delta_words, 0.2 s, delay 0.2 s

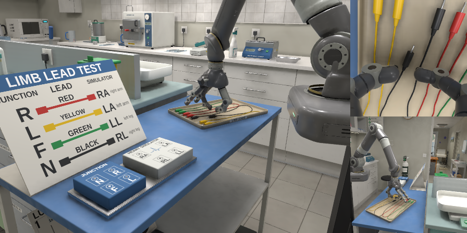R 163 371 1157, 0 100 1, -69 0 72, 20, tips 0 -25 157, 30 123 158, 0 18 158, -30 123 158. Base. Camera 409, 0 33 94, 100 -1 0

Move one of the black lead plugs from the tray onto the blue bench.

R left 3 down 3 near 2 cw 17 open 1t500501500i500501499m500503502r500502499
